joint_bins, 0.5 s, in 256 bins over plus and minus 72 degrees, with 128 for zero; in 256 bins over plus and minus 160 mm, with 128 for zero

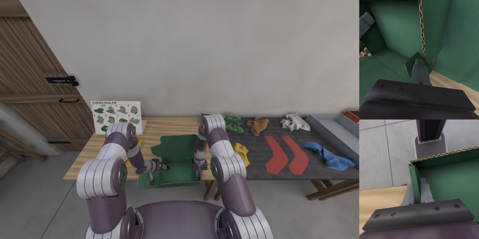R joints -9 68 -5 109 5 33 2, 336 -133 25, -43 -2 -90, -3 100 -1, 14. L joints 5 36 49 101 123 42 -133, 395 96 48, 34 -53 -78, 14 85 -51, 0. Torso joints 766. Base. Camera 23 0 846, 73 -1 -69, -1 -100 0

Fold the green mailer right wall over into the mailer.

128 128 128 128 128 128 127 34 120 128 132 121 142 130 121 0 128 128 128 128
